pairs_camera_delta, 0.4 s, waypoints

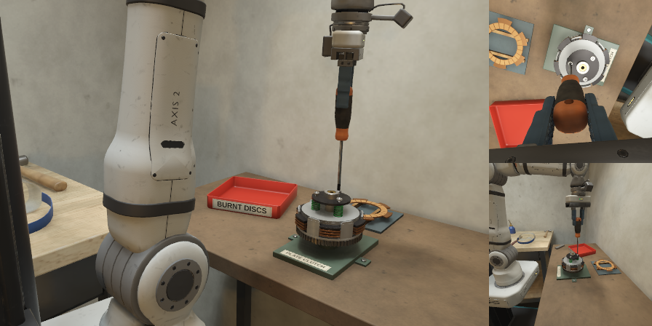R 184 -117 772, -3 96 28, -32 25 -91, 31. Camera 384, 2 -96 -26

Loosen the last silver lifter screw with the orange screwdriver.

position x=+2 y=+8 z=-1 rotation rx=+0.8 ry=-56.3 rz=-15.4 grip=-31
